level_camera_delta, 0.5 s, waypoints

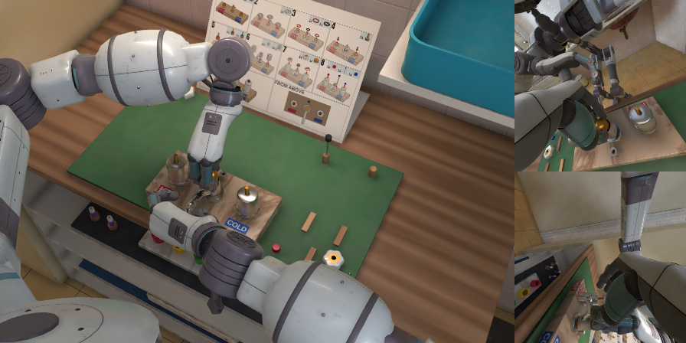R -150 902 579, 7 64 76, -95 -20 26, 42, tips 21 27 153, 30 89 155, 6 89 154. L -108 928 686, 2 100 -1, 29 1 96, 19, tips 22 -37 153, 34 -78 155, 8 -76 154. Base. Camera 1043, -1 80 60, 100 1 0

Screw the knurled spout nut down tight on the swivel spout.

R500504504t500499500i500500500m500501500 L498499500501510502485t502487497i498508498m500505498 B500500500
